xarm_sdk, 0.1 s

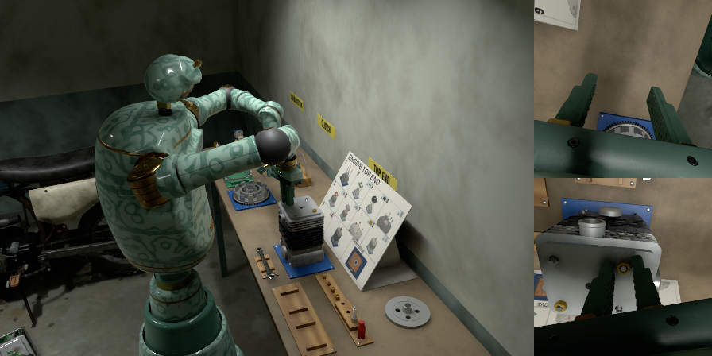R 398 38 208, 0 0 -100, -56 83 0, 20. L 370 251 207, 7 -20 -98, -97 -26 -1, 56. Base. Camera 380 -1330 976, -3 89 -45, 100 0 -6
right.set_servo_cartesian([397.7, 37.5, 208.1, -179.9, -0.1, -146.3])
right.set_gripper_position(157)
left.set_servo_cartesian([370.3, 250.8, 206.8, -179.3, -11.9, -75.1])
left.set_gripper_position(430)
base.move(0.0, 0.0, 0.0)

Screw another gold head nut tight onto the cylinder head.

right.set_servo_cartesian([397.6, 38.0, 207.7, -179.9, -0.2, -164.5])
right.set_gripper_position(2)
left.set_servo_cartesian([370.3, 251.0, 206.7, -179.3, -11.9, -75.0])
